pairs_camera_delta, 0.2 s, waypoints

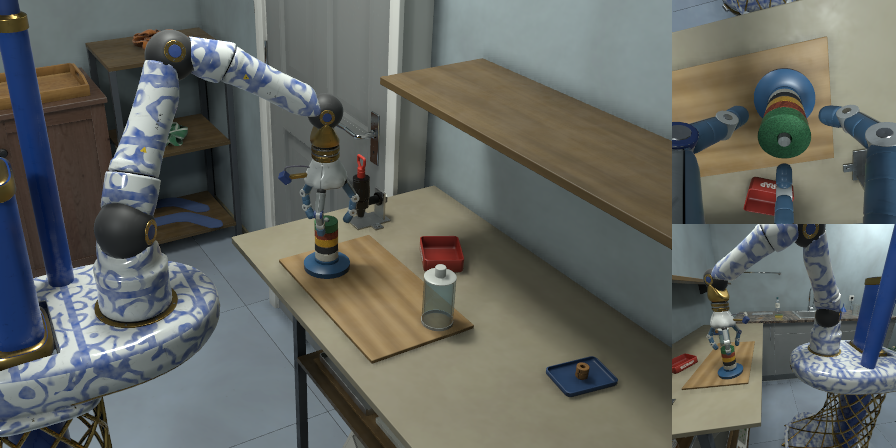R -21 -9 1781, 0 88 48, 23 -47 85, 76, tips 0 -46 146, 40 23 146, -40 23 146. Base. Camera 982, 0 -88 -48

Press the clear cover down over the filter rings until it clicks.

position x=+0 y=-18 z=-10 rotation rx=+0.3 ry=+0.1 rz=-0.2 grip=+2 thumb thumb_x=+0 thumb_y=+0 thumb_z=+0 index index_x=+1 index_y=+1 index_z=+0 middle middle_x=+0 middle_y=+0 middle_z=+0 | base forward=+0 left=+0 turn_left=+0.0
